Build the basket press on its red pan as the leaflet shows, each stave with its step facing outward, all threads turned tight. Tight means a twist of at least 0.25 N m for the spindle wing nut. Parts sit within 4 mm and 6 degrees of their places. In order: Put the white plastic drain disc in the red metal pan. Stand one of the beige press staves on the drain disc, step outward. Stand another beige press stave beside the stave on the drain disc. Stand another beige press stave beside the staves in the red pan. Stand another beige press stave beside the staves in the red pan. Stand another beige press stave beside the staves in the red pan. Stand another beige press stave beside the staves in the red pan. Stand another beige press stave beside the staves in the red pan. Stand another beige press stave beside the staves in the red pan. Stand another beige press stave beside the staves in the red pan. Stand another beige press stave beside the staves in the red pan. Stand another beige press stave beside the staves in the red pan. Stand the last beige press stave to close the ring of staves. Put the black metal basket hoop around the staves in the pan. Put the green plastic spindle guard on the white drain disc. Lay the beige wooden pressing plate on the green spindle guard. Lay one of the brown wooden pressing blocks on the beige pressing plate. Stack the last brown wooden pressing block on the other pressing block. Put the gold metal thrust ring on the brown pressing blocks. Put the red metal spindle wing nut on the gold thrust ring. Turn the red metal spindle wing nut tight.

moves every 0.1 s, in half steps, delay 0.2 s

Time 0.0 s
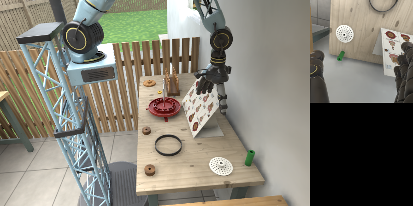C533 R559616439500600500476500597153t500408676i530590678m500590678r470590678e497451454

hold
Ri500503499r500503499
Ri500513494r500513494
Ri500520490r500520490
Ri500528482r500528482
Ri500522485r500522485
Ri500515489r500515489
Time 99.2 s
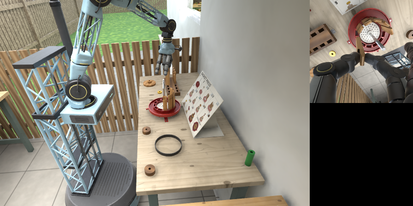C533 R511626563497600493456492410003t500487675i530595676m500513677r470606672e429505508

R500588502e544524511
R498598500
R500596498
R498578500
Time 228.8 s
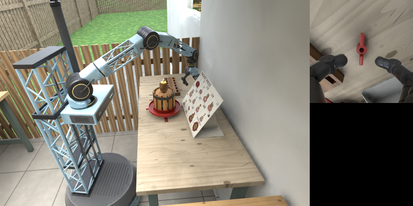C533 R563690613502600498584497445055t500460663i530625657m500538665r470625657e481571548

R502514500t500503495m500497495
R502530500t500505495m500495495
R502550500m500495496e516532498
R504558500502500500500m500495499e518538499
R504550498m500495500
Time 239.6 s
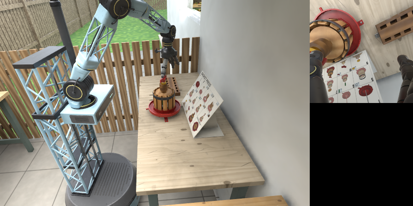C533 R517637576499600500544501590153t500407676i530625657m500590678r470622659e453517494

R512500438
R486500436
R460500447
R443500466t500498499
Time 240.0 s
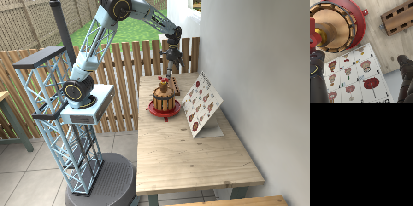C533 R521637565500600500544500590153t500410677i530625657m500590678r470622659e452517490

R436500494t500497499
R437498520
R453500543
R472500559
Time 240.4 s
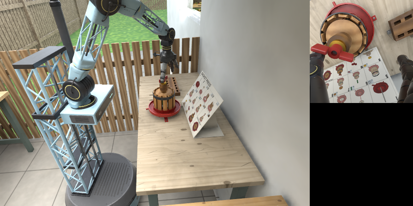C533 R509637560500600500543500590153t500408676i530624657m500590678r470622659e442510486

R500502564
R526500561e547528525
R547502543e555534516
R561502522t500502501
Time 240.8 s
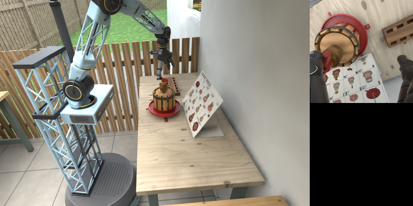C533 R505637572500600500543500590153t500405675i530624657m500590678r470622659e442510492

R564500494t500503501
R557500470
R538500445
R516500433
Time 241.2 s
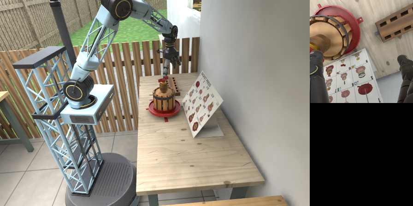C533 R518637575499600500544501590153t500407676i530624657m500590678r470622659e453517494

R488500436
R464500447t500498499
R445500466t500497499
R436498490
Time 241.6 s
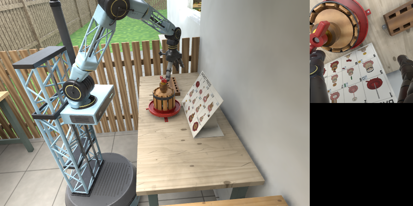C533 R518637561500600500543500590153t500410677i530624657m500590678r470622659e448514487

R439500518t500497498e470482507
R449500542t500498499e488492514
R472500557
R494500566
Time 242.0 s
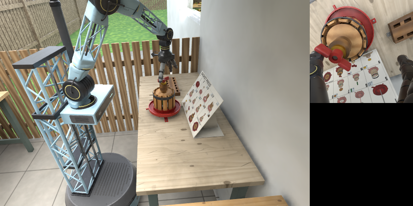C533 R506637563500600500543500590153t500407675i530624657m500590678r470622659e441509488

R524502561
R545502547t500502501
R561502522t500503501
R564500498t500504502
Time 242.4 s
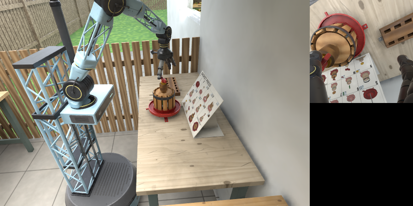C533 R508637575500600499543501590153t500404674i530624657m500590678r470622659e446512493

R557500470
R542500449
R516500435
R490500434e473482463
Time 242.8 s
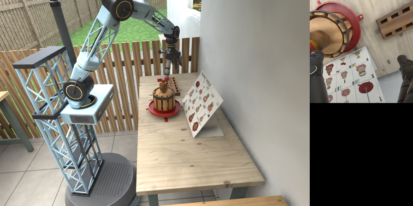C533 R520638573499600500544501590153t500408676i530624657m500590678r470622659e454518494

R464500445e461476469
R449500462t500498499e451470481
R438498490t500497498e454472497
R436498514e464478509
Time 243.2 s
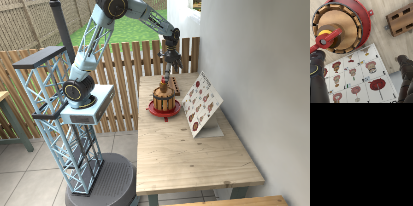C533 R515638559500600500543500590153t500410677i530624657m500590678r470622659e446512486

R449500538t500497498e483490519
R468500557t500497499e505502526
R494502564e527514529
R518502561t500500501e541524529
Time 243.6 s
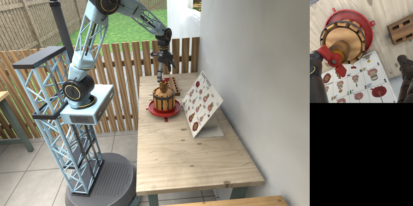C533 R505638564500600500543500590153t500406675i530624657m500590678r470622659e441509488

R543502547
R559500528t500504502
R566500500t500505502
R559502474t500505502
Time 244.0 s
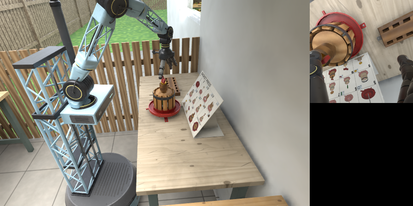C533 R510638576500600499544501590153t500403674i530624657m500590678r470622659e448514494

R542500449
R522500437
R492500436
R468500443
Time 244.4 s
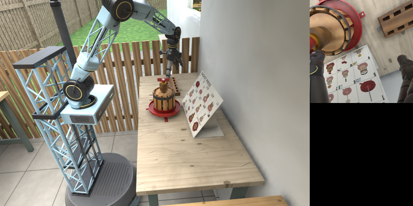C533 R521638568499600500544500590153t500410677i530624657m500590678r470622659e453517490

R449500460t500497499
R437498482e456474489
R440498510t500497498
R453500527t500497498
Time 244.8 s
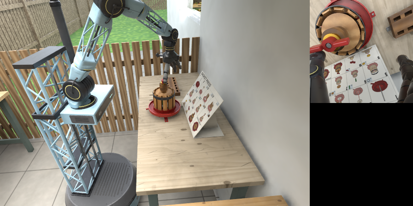C533 R514638559500600500543500590153t500409677i530624657m500590678r470622659e446513486

R469500537
R479500537
R489500536
R497500534t500503502
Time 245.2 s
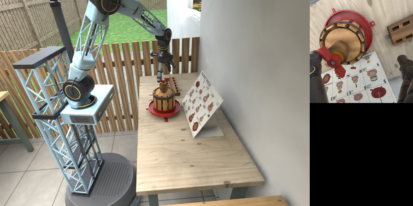C533 R505638565500600500543500590153t500403674i530624657m500590678r470622659e441510489

R503500532t500506503
R503500528t500509505
R503500520t500513507
Rt500516508
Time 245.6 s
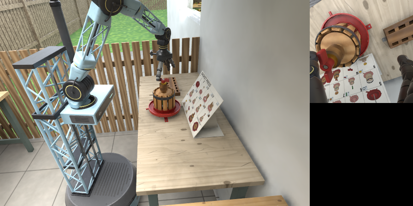C533 R505638569500600499542501591153t500398671i530624657m500590678r470622659e443511491

Rt500519509
Rt500521509
R502500508t500522510
R500500500t500522509
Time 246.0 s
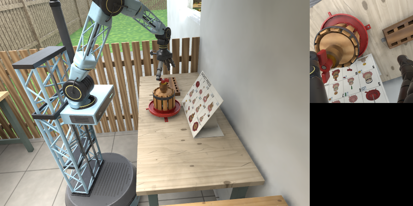C533 R505638570499600499542501591153t500398671i530624657m500590678r470622659e444511492

R496496490t500522509
R494484484t500521508
R496466486t500518506
R500436500t500512504
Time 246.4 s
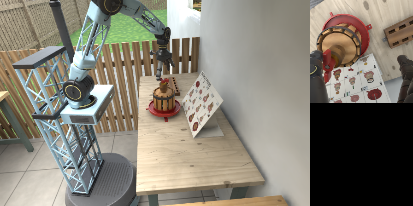C533 R504637568499600499543501590153t500409677i530624657m500590678r470622659e443511491

R504410514t500507502
R505402528t500493498e474486503
R505406536t500487495e486492506
R505422534t500486495e492496510
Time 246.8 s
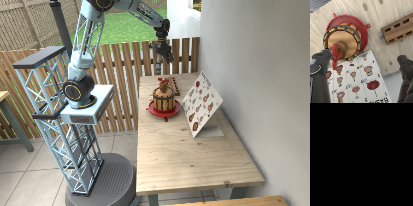C533 R503622569500600500543500590145t500422681i530624657m500590678r470622659e435506490

R503440528e496500510
R503460518e500500506
R504476510
R502490504
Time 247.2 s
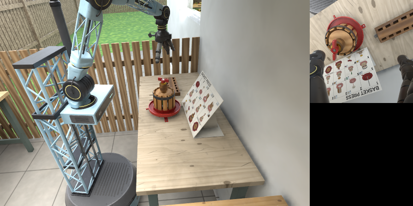C533 R504607576500600500543500590153t500409677i530624657m500590678r470622659e432505491

hold
hold
hold
hold
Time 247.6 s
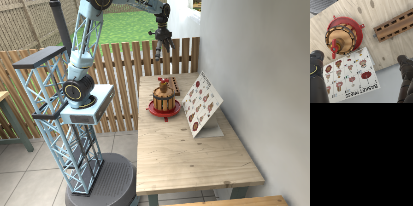C533 R504605577500600500543500590153t500407676i530624657m500590678r470622659e432505492

hold
hold
hold
hold
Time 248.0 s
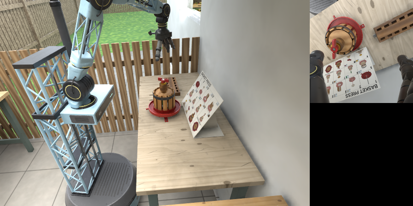C533 R504605577500600500543500590153t500407676i530624657m500590678r470622659e432505492

hold
hold
hold
hold
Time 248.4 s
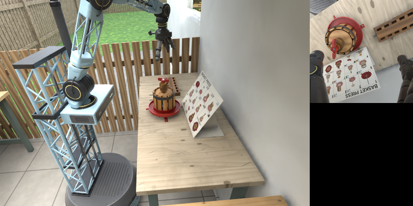C533 R504605577500600500543500590153t500407676i530624657m500590678r470622659e432505492

done
